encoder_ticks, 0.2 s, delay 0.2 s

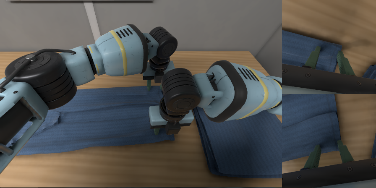R joints 104 29 -83 123 78 -96 88, 382 -79 833, 0 1 -100, 8 -100 -1, 44. L joints 113 -4 -89 59 81 -87 68, 574 -61 831, 4 0 -100, 8 -100 0, 44. Torso joints 362. Base. Head 0 52. Camera 205 0 1256, 62 0 -79, 0 -100 0
3236,2379,1100,3450,2933,956,3048,44,3337,2002,1040,2720,2967,1059,2816,44,362,0,0,2048,2047,2640

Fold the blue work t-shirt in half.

3222,2380,1088,3443,2911,968,3041,44,3323,2006,1037,2717,2961,1068,2811,44,362,0,0,2048,2047,2640
